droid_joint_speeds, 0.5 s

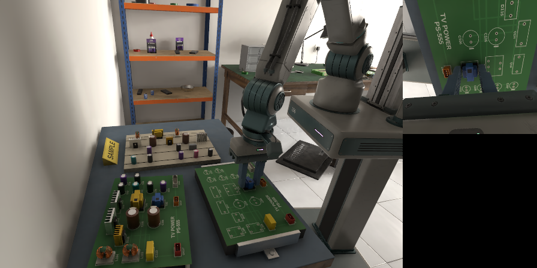R joints -36 42 4 110 -6 27 -58, 431 304 51, 0 1 -100, 98 21 0, 31. Torso joints 562. Camera 592 774 423, -6 -89 -45, -100 5 4

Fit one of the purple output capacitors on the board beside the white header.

[0.14, -0.08, -0.12, -0.16, 0.17, 0.24, 0.27, 0.76, 0.000]
